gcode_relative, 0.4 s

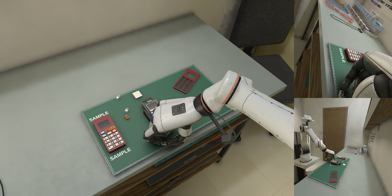R 536 7 9, 3 6 -100, 51 86 7, 5, tips 24 48 155, 25 86 157, 9 61 105, -14 57 93, -31 56 85. Base. Camera 262 267 688, 53 -35 -77, -50 -86 5

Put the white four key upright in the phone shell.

G91 G1 X0.2 Y-0.6 Z0.1 A0.0 B0.0 C0.0 S0.0
M100 (thumb) -0.1 4.6 0.0
M100 (index) 0.1 -4.6 0.2
